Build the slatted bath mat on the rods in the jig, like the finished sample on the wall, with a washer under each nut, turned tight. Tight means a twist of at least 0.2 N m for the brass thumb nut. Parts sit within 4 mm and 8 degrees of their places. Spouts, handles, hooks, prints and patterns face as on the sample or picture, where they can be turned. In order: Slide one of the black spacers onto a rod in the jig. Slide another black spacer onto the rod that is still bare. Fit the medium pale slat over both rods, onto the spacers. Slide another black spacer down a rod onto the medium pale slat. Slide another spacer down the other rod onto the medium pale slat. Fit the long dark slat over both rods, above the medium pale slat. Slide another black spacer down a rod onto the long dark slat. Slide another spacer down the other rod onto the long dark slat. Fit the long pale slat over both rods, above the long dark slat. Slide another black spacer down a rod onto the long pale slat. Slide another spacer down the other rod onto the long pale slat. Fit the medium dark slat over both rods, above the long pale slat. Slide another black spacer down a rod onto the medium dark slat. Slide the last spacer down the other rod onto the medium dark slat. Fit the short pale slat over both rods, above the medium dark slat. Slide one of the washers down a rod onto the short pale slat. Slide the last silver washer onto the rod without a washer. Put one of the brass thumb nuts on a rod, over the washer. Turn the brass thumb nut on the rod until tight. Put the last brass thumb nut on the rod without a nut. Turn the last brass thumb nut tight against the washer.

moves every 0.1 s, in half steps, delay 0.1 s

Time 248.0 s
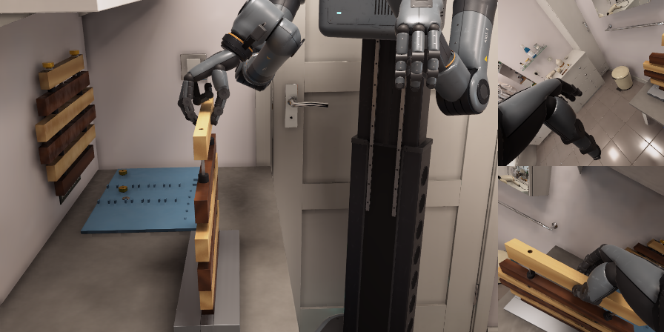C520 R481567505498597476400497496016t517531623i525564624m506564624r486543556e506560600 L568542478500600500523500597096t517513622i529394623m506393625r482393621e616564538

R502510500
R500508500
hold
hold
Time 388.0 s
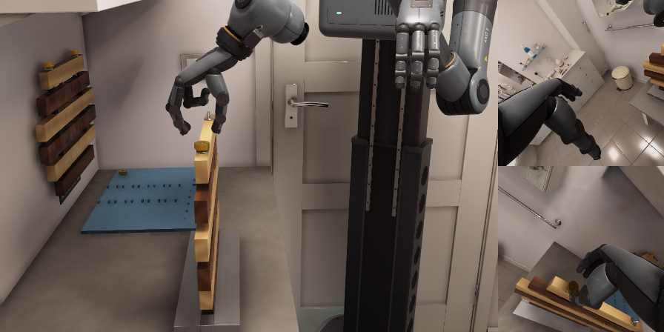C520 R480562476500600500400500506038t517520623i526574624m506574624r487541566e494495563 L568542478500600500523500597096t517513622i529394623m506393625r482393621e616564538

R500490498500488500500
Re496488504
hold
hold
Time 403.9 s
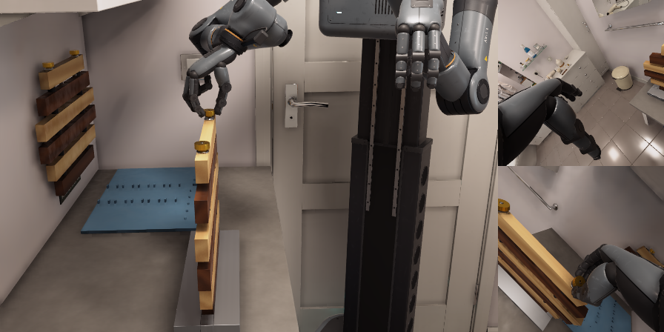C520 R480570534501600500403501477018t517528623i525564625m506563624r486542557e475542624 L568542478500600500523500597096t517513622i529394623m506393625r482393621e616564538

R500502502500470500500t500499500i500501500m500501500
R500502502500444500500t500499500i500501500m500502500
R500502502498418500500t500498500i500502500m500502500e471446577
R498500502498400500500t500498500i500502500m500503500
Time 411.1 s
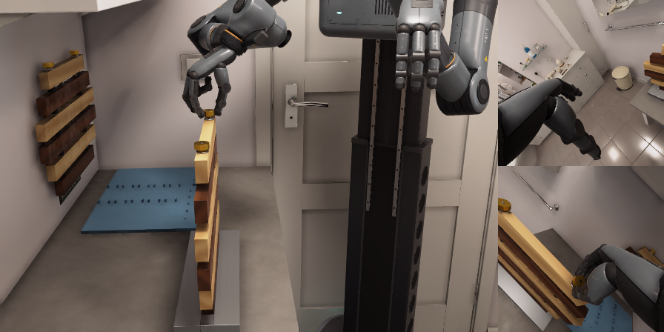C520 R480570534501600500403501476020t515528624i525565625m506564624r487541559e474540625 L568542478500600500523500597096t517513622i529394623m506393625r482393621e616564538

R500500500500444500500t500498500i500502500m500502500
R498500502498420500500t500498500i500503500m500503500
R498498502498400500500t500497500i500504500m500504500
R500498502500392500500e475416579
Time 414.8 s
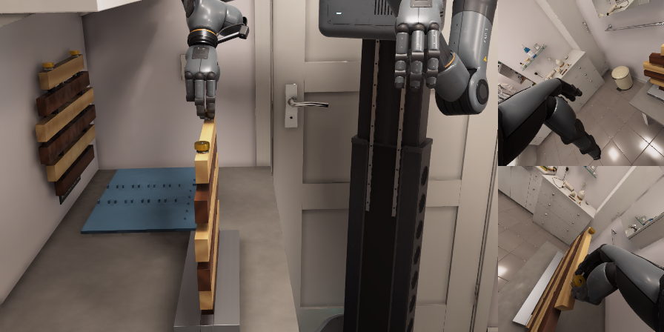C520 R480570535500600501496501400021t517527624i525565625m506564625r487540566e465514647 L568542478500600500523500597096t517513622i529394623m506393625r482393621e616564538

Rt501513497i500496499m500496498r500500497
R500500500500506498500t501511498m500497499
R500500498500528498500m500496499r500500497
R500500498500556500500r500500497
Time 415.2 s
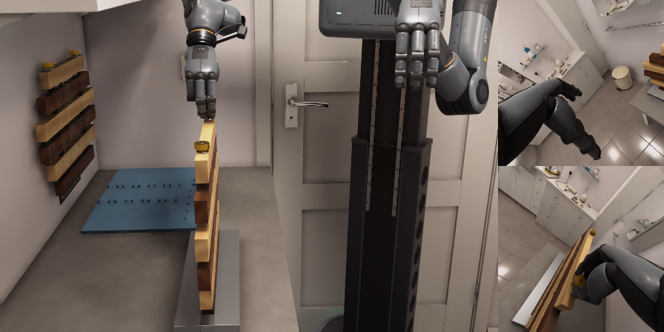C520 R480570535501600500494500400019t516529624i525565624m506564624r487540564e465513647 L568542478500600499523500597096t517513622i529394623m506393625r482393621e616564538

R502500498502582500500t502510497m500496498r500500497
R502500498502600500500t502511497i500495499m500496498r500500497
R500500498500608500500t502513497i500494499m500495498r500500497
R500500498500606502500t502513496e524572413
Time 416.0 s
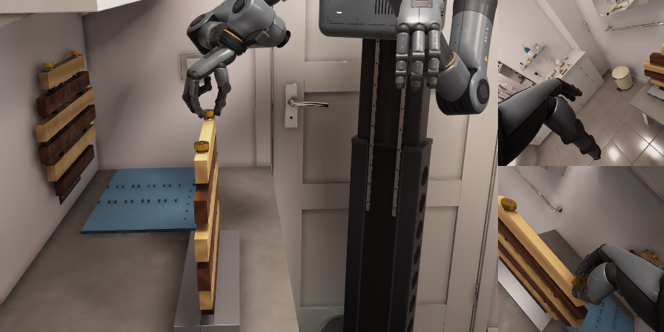C520 R480570534500600500403500474019t516529624i525565625m506564624r487541558e474539626 L568542478500600500523500597096t517513622i529394623m506393625r482393621e616564538

R500500500500474500500t500499500i500502500
R500500500500446500500t500499500i500502500m500502500e477464550
R500500502500418500500t500498500i500503500m500503500
R500498502498400500500t501495500i500504500m500505500r500500501
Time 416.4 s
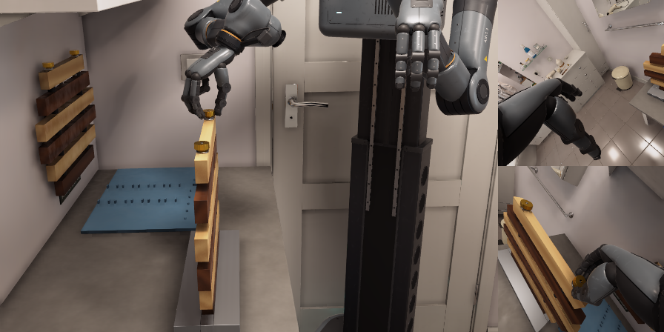C520 R480570534501600501414501449023t516527624i525567625m506566624r487541559e472536630 L568542478500600500523500597096t517513622i529394623m506393625r482393621e616564538

R500498502498394500500t501496500i500503500r500499504e477418580
R500498502498394500500t501505500i500496500m500497500r500500507
R500498500498410500500r500500506
R500498498498432500500i499495500
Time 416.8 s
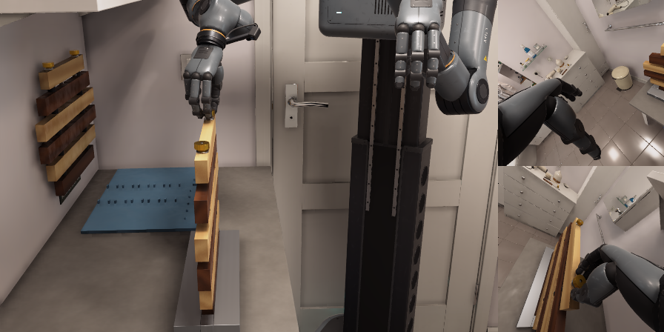C520 R481570535500600501475501403025t517526624i525568625m506567624r487540565e467520646 L568542478500600500523500597096t517513622i529394623m506393625r482393621e616564538

R500498498500462498500t500505500i500499500m500496500
R500500500500488498500t500504498i500498499m500499499
Rt501510497i500496499m500497499r500500497
R500500500500506500500t501512496i500495498m500496498
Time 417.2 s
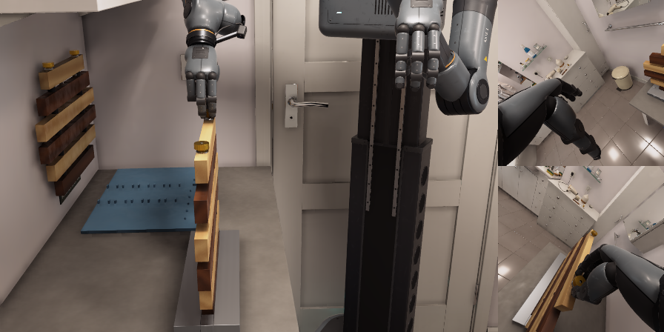C520 R481570535501600500499500400020t517529624i525565624m506565624r487540566e465513647 L568542478500600500523500597096t517513622i529394623m506393625r482393621e616564538

R498500498500528500500t500509498i500496499m500497499r500500497
R500500498500556500500m500496499r500500497
R502500498500582500500t501509498r500500497
R502500500500600500500t502510497i500496499m500495498r500500497
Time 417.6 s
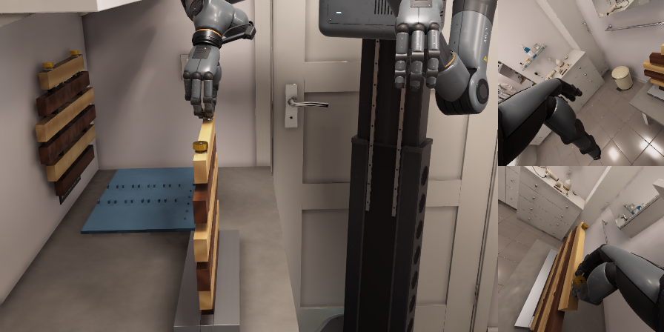C520 R480570535501600501469501405019t516530623i525564624m506566624r487540562e466517647 L568542478500600500523500597096t517513622i529394623m506393625r482393621e616564538

R500500500502608500500t502512497m500494498r500500497e517578428
R500500498502606500500i500495499
R500500500502590502500r500501498
R502500502502570502500r500501498
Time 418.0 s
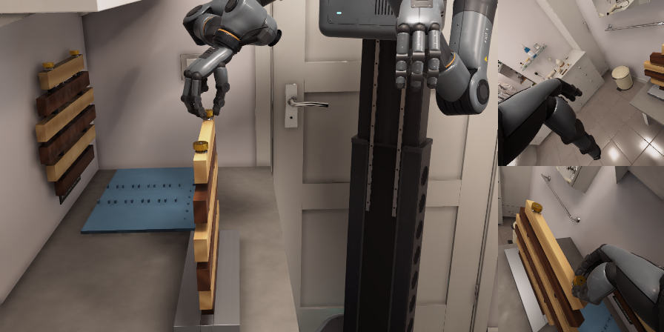C520 R480570534501600500411501454018t517530623i525564624m506566624r487540559e470534633 L568542478500600500523500597096t517513622i529394623m506393625r482393621e616564538

R502500502502540500500
Rt501507498i500497499m500496498r500501499
hold
Rr500501499
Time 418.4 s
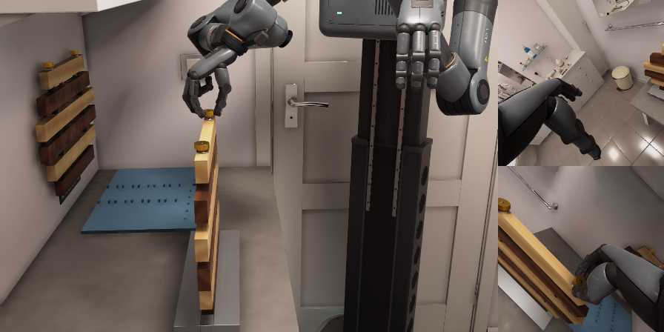C520 R481570534501600500403501477018t517530623i525564624m506566624r487542557e474540624 L568542478500600500523500597096t517513622i529394623m506393625r482393621e616564538

Rt500506498m500496499
R500502502t500502500i500499500m500499500
R500502502500494500500t500499500i500501500m500501500r500499501
R498502502500470500500t500499500i500502500m500502500e485478532
R498502502500444500500t500498500i500502500m500502500
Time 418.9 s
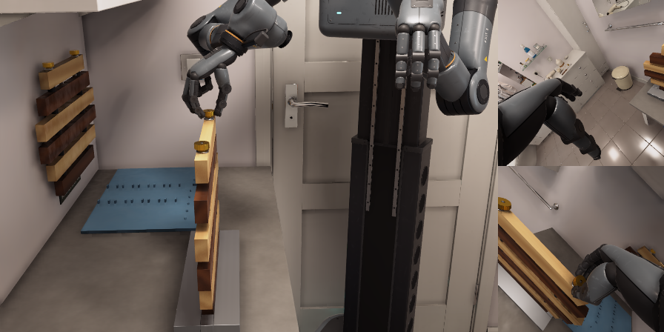C520 R481570534501600500403501475020t517529624i525565624m506566624r486542556e474540624 L568542478500600500523500597096t517513622i529394623m506393625r482393621e616564538

R498500504498418500500t500498500i500503500m500503500
R500498502498400500500t500497500i500503500e472428589
R500498502498392500500m500501500
R502496500498394500500t500503500i500498500m500498500r500499510
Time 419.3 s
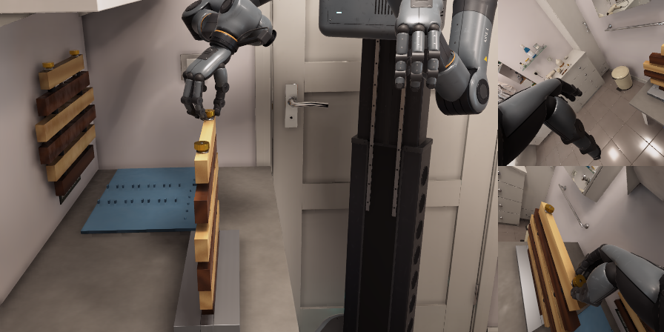C520 R480571535500600501432501427026t517526624i525568624m506569624r487542557e469529639 L568542478500600500523500597096t517513622i529394623m506393625r482393621e616564538

R502496498498410500500t500505500i500496500m500496500
R500496498498430498500
R500496498498460498500t500504500i500501500m500496500r500500502
Rt500499500m500496501
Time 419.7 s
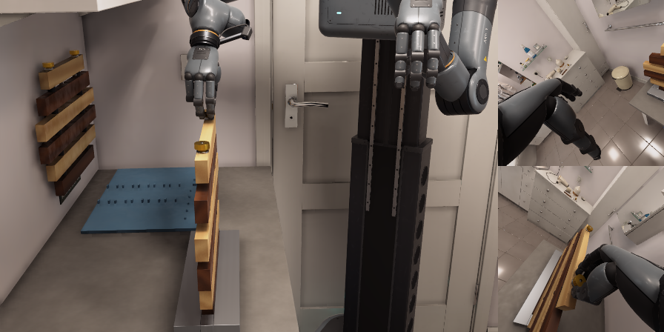C520 R481571535500600501493501400021t517528624i525567625m506566624r487540567e465514647 L568542478500600500523500597096t517513622i529394623m506393625r482393621e616564538

Rt500501500i500499500m500501501
R500500500500506500500t500506498i500497499m500499499r500500499
R500502500500530500500t500511497i500495499m500497498r500500497
R502502500500556500500t500507499i500497500m500498499
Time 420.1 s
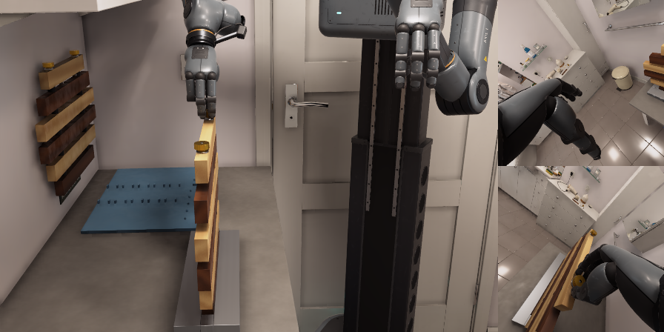C520 R480570535500600500497500400021t517528624i525567624m506565625r487540567e465513647 L568542478500600500523500597096t517513622i529394623m506393625r482393621e616564538

R502500498500580500500t501507499i500497500r500500497
R500500498500600500500t502508498i500496499m500498499r500500497e514574453
R500502498500608500500t502509498i500495499m500497499r500500497
R500502498502606500500t503510497i500494498m500496498r500500497
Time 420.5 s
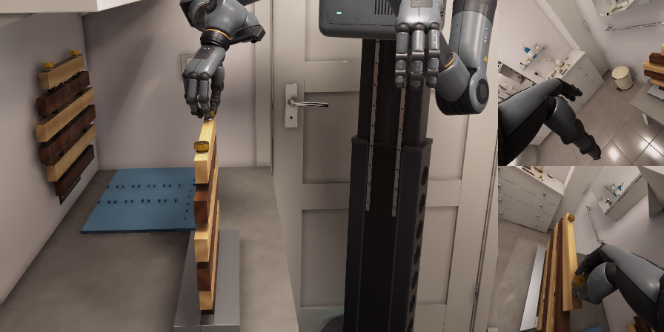C520 R481570535501600500443501418019t516530624i525566625m506565624r487540563e468525642 L568542478500600499523500597096t517513622i529394623m506393625r482393621e616564538

R500500498502592500500t503511497m500495498r500500497
R502502500502570502500t502509498i500495499m500496499
R502500500502538502500t500503499i500499500m500499500r500500501
R500500500500506500500t500499500i500501500m500501500r500500502
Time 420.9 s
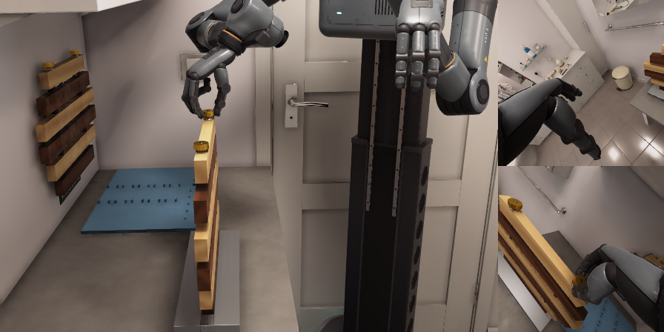C520 R480570534501600500404501471018t517530623i525566624m506564624r487540559e473539626 L568542478500600500523500597096t517513622i529394623m506393625r482393621e616564538

R500500500500474500500t500499500i500501500m500502500e484478526
R498500500500444500500t500499500i500502500m500503500
R498500502500418500500t500498500i500503500m500503500
R500500502500400500500t500497500i500503500m500504500
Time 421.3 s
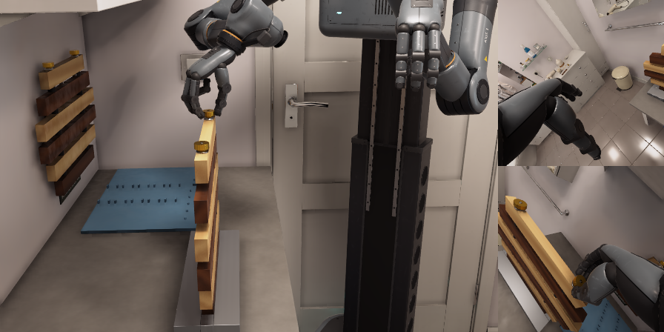C520 R480571534500600500410501456022t516528624i525567625m506567624r487540561e471536630 L568542478500600500523500597096t517513622i529394623m506393625r482393621e616564538

R500498502498394500500t500497500m500502500e477414578
R500498502498394500500t501500500i500497500m500498500r500500506
R500498500498410500500i500496500m500496500
R500496498498432498500i500495500m500496500
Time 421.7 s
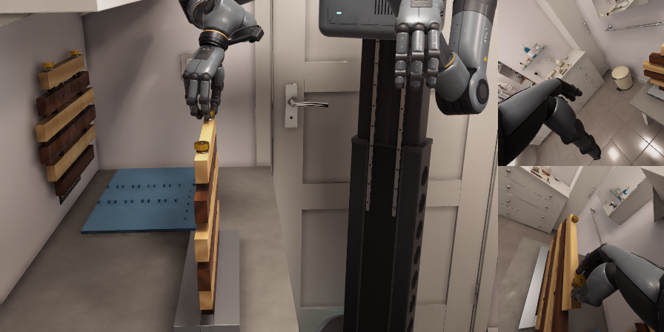C520 R481571535500600501467501406027t516525624i526570625m506569624r487540562e466519646 L568542478500600500523500597096t517513622i529394623m506393625r482393621e616564538

R500496498498462498500i500495500m500496500
Ri500495500m500496500
R500500500i500499500m500496500
R500500502500506500500t500501500i500499500m500501500
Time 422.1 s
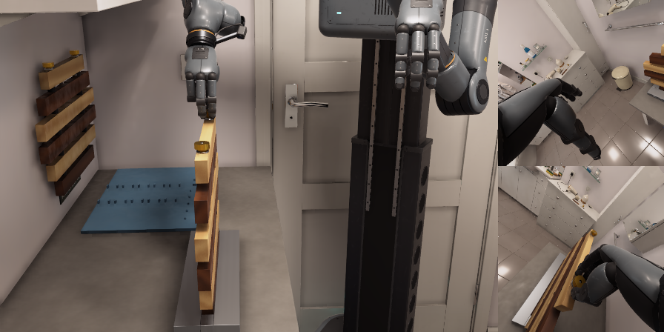C520 R481570535501600500498500400022t517526624i525564625m506564624r487540567e465512647 L568542478500600500523500597096t517513622i529394623m506393625r482393621e616564538

R500500502500528500500t500506499i500497499m500499499r500500499
R500500500502556500500t501511497i500494498m500496498r500500497
R500502500502582500500t501512497i499493498m500494498
R500502500500600500500r500500497
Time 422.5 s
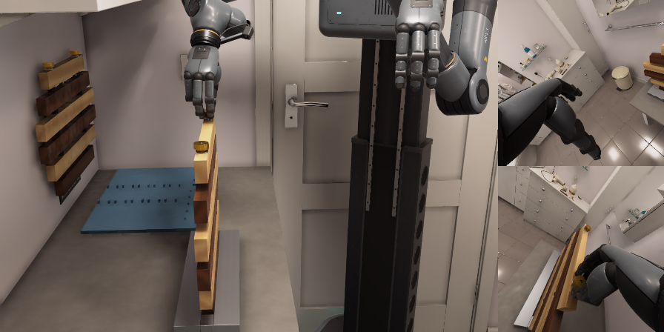C520 R481571535501600501477501403019t517528623i525563625m506565624r487540566e466516647 L568542478500600500523500597096t517513622i529394623m506393625r482393621e616564538

R500500500500606500500m500493497r500500497
R500500500500606500500r500500497
R500502502502590502500r500500497e524556415
R500500502502568502500m500494498r500500497
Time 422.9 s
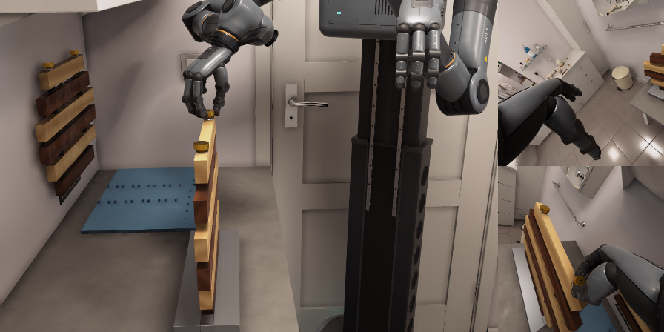C520 R480570534501600499415501447018t517529623i525563624m506564624r487540562e470534633 L568542478500600500523500597096t517513622i529394623m506393625r482393621e616564538

R500500502502538500500
R502500504502514500500t501511497r500501497
hold
hold
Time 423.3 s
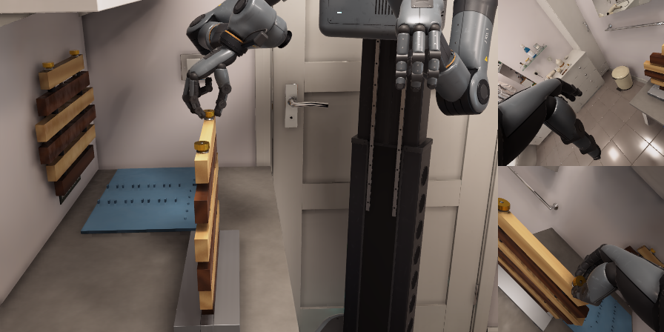C520 R480570534501600500403501478018t517529623i525563624m506564624r487541558e474540624 L568542478500600500523500597096t517513622i529394623m506393625r482393621e616564538

R500500502500500500500r500501499
hold
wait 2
R500500502500498500500t501509498
R500500502500492500500t500504499i500498499m500498499
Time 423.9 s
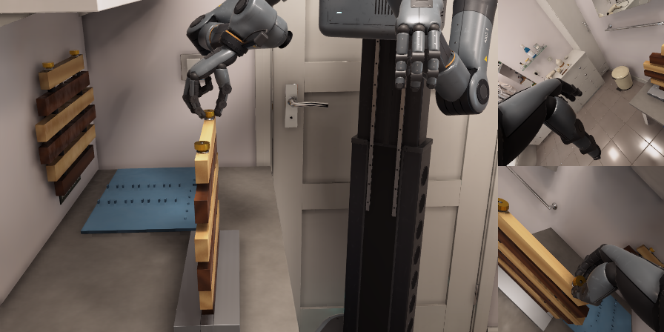C520 R480570534500600500402500478018t517529623i525563625m506564624r486542556e474540623 L568542478500600500523500597096t517513622i529394623m506393625r482393621e616564538

R500500504500468500500t500499500i500501500m500501500
R500500502500442500500t500499500i500501500
R498500502500418500500t500498500i500502500m500502500
R498500502500400500500t499498500i500502500m500503500e472426587
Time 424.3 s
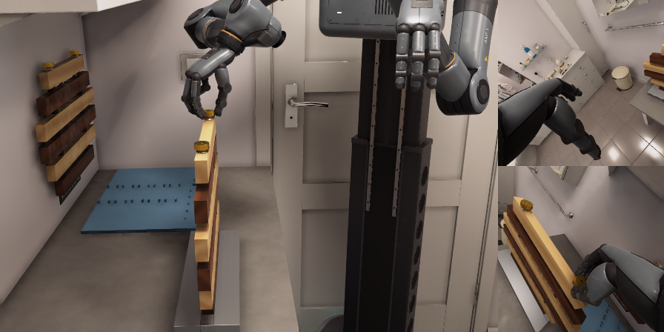C520 R481571534500600501414501449021t518527623i525565625m506565624r486542556e471536630 L568542478500600500523500597096t517513622i529394623m506393625r482393621e616564538

R500498502498392500500t499497500i500503500m500504500
R502496502498392500500t499503500i500499500m500498500r500498510
R502496500498408500500t500505500i500499500m500496500
R500496498498430498500i500499500
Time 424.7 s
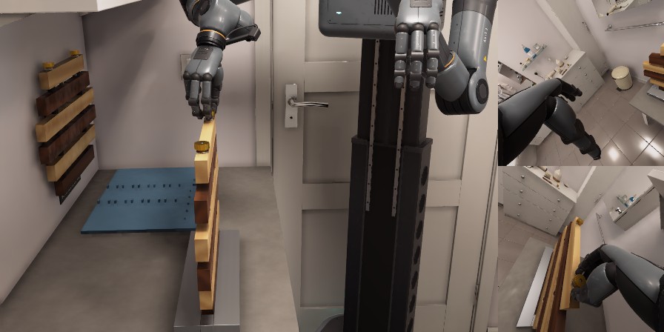C520 R480571535500600501474501403024t517527623i525567625m506567624r487540562e466520645 L568542478500600500523500597096t517513622i529394623m506393625r482393621e616564538

R500496498498462498500t500504500m500496500
R500498498t500501500i500498500m500500501
Rt500506498i500496499m500498499r500500499
R502500500500504500500t501512497i500494498m500497498r500500497
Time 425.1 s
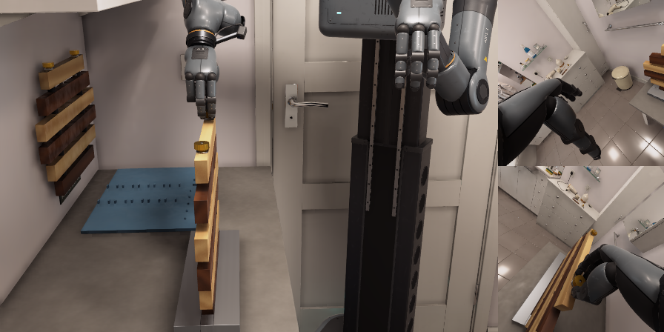C520 R480571535500600501498501400021t517528624i525566625m506564625r487540566e465512647 L568542478500600500523500597096t517513622i529394623m506393625r482393621e616564538

R502500500500528500500t501513496i499494498m500495497
R502498498500556500500t501513496i499493498m500495498r500500497
R500500498500582500500r500500497
R500500498500600500500
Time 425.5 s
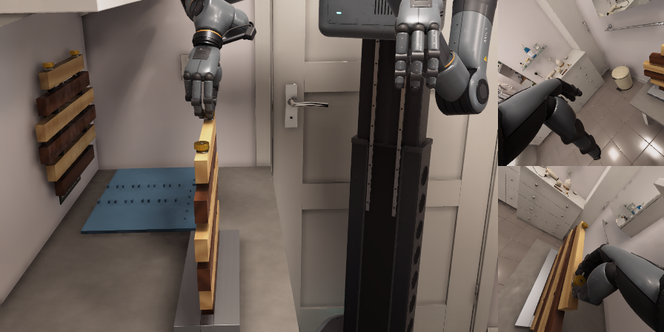C520 R480571535501600501469501405018t516530623i525565624m506564624r487540563e466517647 L568542478500600500523500597096t517513622i529394623m506393625r482393621e616564538

R500498498500608500500r500500497e518576430
R502500498500606500500
R502500498502590502500t503512497r500501497
R502498500502568502500t502509498i500495499m500496499
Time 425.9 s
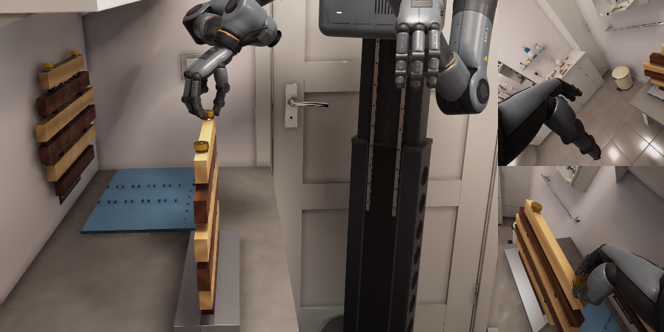C520 R480571534501600500411501454018t516530623i525565624m506564624r487540559e470533633 L568542478500600499523500597096t517513622i529394623m506393625r482393621e616564538

R500500500502538502500t501503500i500499500m500499500r500500501
R500500500500508500500t500499500i500501500m500501500
R500500500500474500500i500502500m500501500
R500500502500444500500t500499500i500502500m500502500e475460551
